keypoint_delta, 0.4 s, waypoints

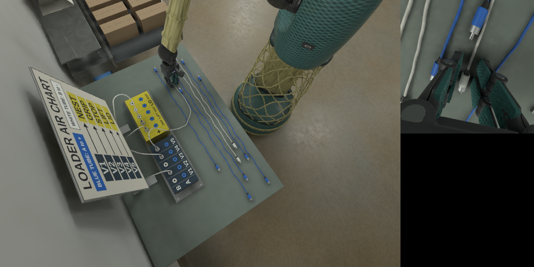R -117 968 658, 0 100 1, -78 0 -63, 24. Base. Camera 1809, 4 94 34, 100 -4 0

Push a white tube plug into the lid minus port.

R500501501481501484518501514 B500500500
